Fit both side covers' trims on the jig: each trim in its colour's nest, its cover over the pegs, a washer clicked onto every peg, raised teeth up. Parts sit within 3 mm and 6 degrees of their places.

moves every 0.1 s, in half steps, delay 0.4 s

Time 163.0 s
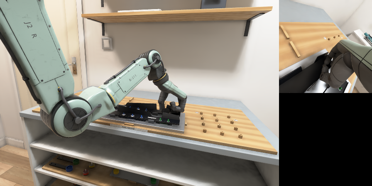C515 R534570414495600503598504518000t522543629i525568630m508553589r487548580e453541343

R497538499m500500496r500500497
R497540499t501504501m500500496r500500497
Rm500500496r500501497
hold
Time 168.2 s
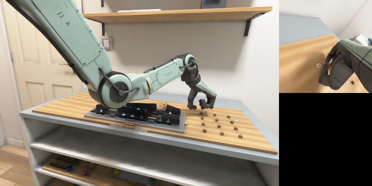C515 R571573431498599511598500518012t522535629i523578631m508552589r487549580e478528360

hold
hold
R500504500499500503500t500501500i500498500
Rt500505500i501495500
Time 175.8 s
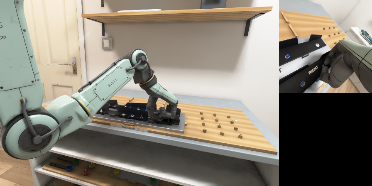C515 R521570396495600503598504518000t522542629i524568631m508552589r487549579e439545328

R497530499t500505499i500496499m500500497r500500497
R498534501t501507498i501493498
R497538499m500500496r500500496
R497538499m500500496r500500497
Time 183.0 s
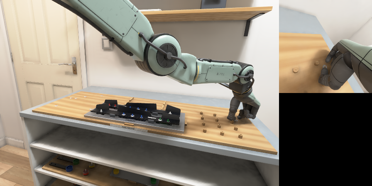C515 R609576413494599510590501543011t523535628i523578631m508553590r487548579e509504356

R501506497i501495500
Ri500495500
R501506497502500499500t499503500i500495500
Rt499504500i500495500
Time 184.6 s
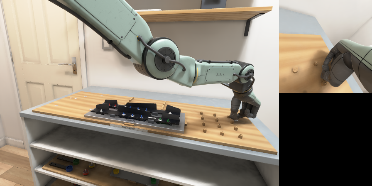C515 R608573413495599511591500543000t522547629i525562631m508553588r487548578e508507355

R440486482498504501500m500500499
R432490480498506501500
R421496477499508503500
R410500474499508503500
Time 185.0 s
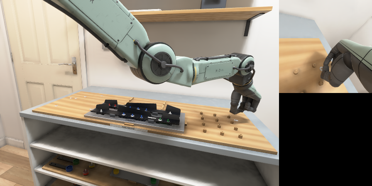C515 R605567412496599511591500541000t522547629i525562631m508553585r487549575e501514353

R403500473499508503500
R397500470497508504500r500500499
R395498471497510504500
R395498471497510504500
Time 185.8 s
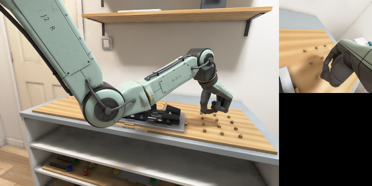C515 R566564400496599510596500530000t522547629i525562631m508553585r487549575e468538342

R405500472496508502500
R421500477497506504500
R443500483499504503500
R466500491499502503500
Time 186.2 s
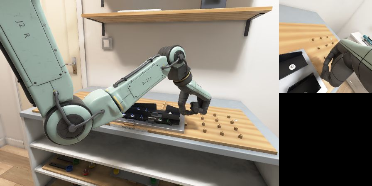C515 R541563393497600509598501522000t522547629i525562631m508553585r487549574e449543333

R486500496
R497502499
hold
hold
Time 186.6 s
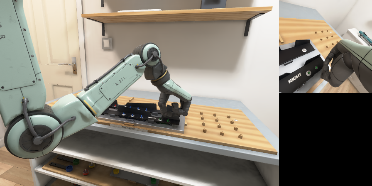C515 R528563389497600509598502518000t522547629i525562631m508553585r487549574e440545327

R505484502
R518472504i500499499r500500501
R550478512500498500500
R580494518500496500500
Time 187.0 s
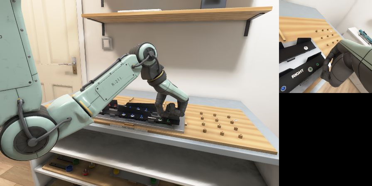C515 R527563389496600509598502518000t522547629i525562631m508553585r487549574e440545327

R598500522500496500500
R604500523502496499500m500499501
R606498524504496498500
R606498522503496496500
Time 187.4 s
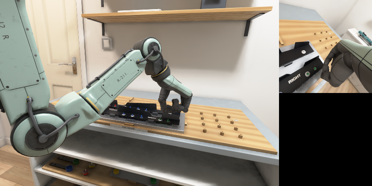C515 R535559391496600509598502519000t522547629i525562631m508553585r487549575e449543333

R606498522501494497500r500499501
R606500524
R606500524503496496500
R606500522503496496500
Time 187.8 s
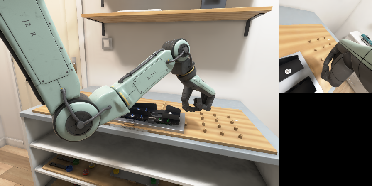C515 R558559396495599509597503523000t522547629i525562631m508552586r487549575e467538341

R601500522503496496500
R597502522503496496500
R584516520503496496500
R570532516
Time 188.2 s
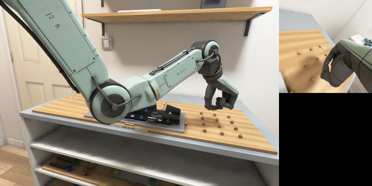C515 R584560401495599510596502527000t522547629i525562631m508552586r487548576e485528347

R554538511501498497500
R537534509
R522526506
R508514502
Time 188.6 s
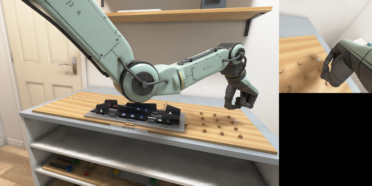C515 R603563405495599510595502530000t522547629i525562631m508552586r487548576e500516352

R501504502501500497500
hold
hold
hold
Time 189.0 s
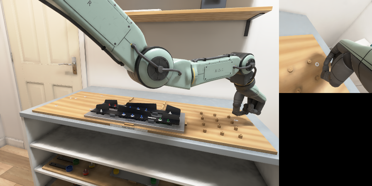C515 R608568407495599510595502531000t522547629i525562631m508552586r487548576e504511353

hold
Rt500498500i500502500m500500501r500500501
Rt500492501i499509500m499500503r500500502
Rt500489500i498514499r500500503
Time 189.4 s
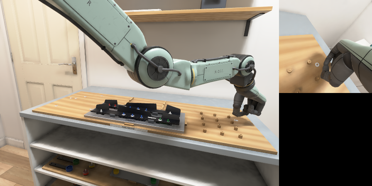C515 R608569407496599511595500531000t522547629i525562631m508552586r487548576e504512353

Rt500490500i498513499m500500503
Ri499508500
hold
hold
hold
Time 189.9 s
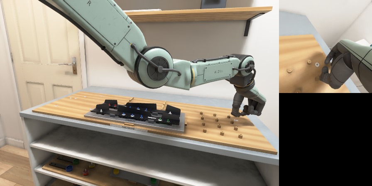C515 R608569407496599511595500531008t522537629i524575630m508552589r487548579e504512353

hold
R500502500
R500510512
R502518524
R502526529
R501530522
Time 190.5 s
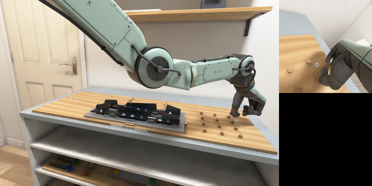C515 R608569407496599511595500531011t522535629i523578631m508552590r487548579e504512353

R500528513
R500522504
R498514501
hold
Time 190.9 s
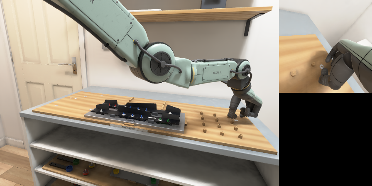C515 R608574412496599511595501531011t522535629i523578631m508552590r487548579e506508356

hold
Rt499503500i500497500
R499504498t500505500i501495500
hold
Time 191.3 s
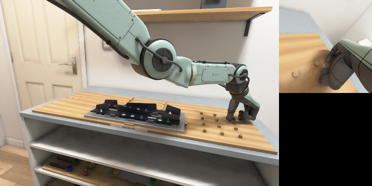C515 R609577413496599511595500530011t523535629i523578630m508552590r487548579e507507357

Ri500495500
Ri500495500
hold
Rt499501500i501495500
Rt499503500i501495500
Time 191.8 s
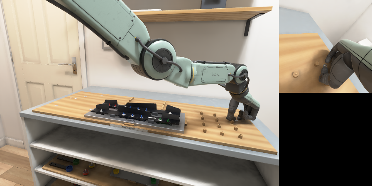C515 R609577413496599511595500530004t523539629i524573630m508552590r487548579e507507357

hold
Rt499500499i500499499
Rt499501499m500500498r500500498
R497504499m500500497r500500497
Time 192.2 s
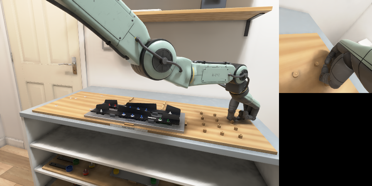C515 R609577413496599511595500530001t523540629i525569631m508552590r487548579e506507357

R497498499m500500497
R499492498m500500497r500501498
R499486498
R500480500i500498500m500500498r500500499
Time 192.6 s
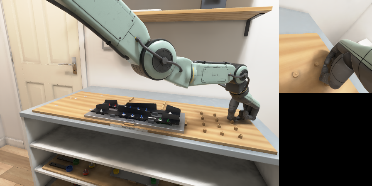C515 R609577413496599511595500530001t523540628i524569630m508552588r487548578e506507357

R500474500r500500499
R495466498
R476466493t501502500
R457468487500502500500
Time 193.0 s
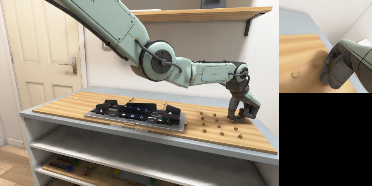C515 R608574413496599511595500531001t522540628i524569631m508552585r487549576e506508357

R440478482
R428490480498502501500
R417498477498504501500
R410500474499504503500
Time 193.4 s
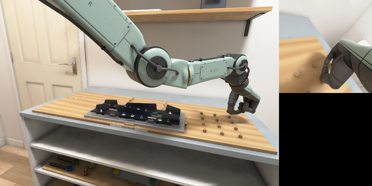C515 R602566411497599511595500530001t523540629i524569631m508552584r487549575e500515354

R407500471499504503500
R405498472499504503500
R406498474497504504500
R406500474497504504500
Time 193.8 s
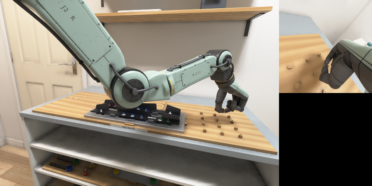C515 R586565406497599511596500527001t523540629i524569631m508552584r487549575e485528349

R406500474499504503500
R405500472499504503500
R405498472497504504500
R405498472497504504500
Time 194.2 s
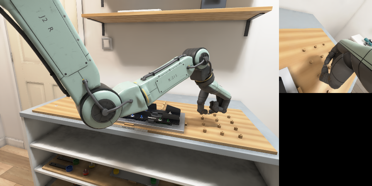C515 R563564399497599510597500524001t523540629i524569631m508552584r487549575e469537343

R409500475
R416500475499504503500
R429500479
R448500485498502501500
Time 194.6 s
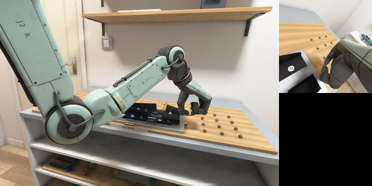C515 R542564393497600509598501521001t523540629i524569631m508552584r487549575e452543335

R467502490
R486502496499500503500
hold
R501500502
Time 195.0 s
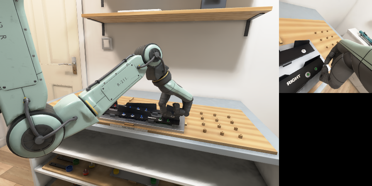C515 R529563389497600509598501519001t523540629i524569631m508552584r487549575e440545328

hold
hold
R501506511
R505514522
